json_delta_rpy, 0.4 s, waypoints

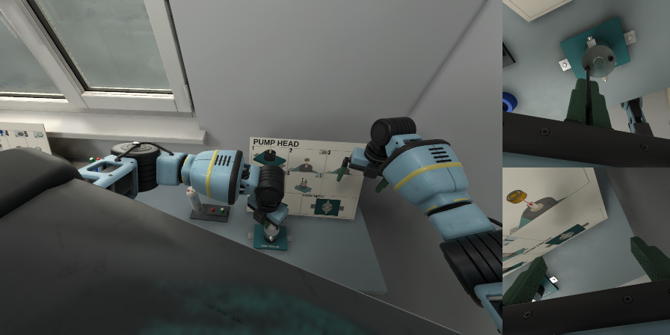R 582 -147 205, 1 0 -100, 0 -100 0, 110. L 371 98 131, 1 1 -100, -31 -95 -1, 4. Base. Head 22 48. Camera 82 30 721, 62 25 -74, 37 -93 0

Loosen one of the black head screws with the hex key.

{"right": {"position": {"x": 0.3, "y": -0.1, "z": 0.1}}, "left": {"position": {"x": 1.9, "y": -8.5, "z": -1.0}, "rotation": {"roll": -0.8, "pitch": 0.1, "yaw": 53.1}, "grip": 0.00}}
